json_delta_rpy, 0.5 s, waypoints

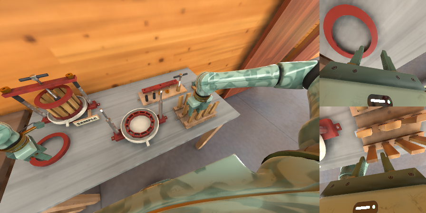R 393 -314 912, 1 0 -100, 9 -100 0, 44. L 437 441 861, -1 1 -100, -81 -58 0, 50. Base. Camera 130 -24 1390, 59 -20 -78, -32 -95 0

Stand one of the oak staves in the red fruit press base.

{"right": {"position": {"x": 0.2, "y": 0.7, "z": 0.4}, "rotation": {"roll": 0.3, "pitch": -0.1, "yaw": 0.0}, "grip": 0.00}, "left": {"position": {"x": 0.0, "y": 0.1, "z": -0.1}}}
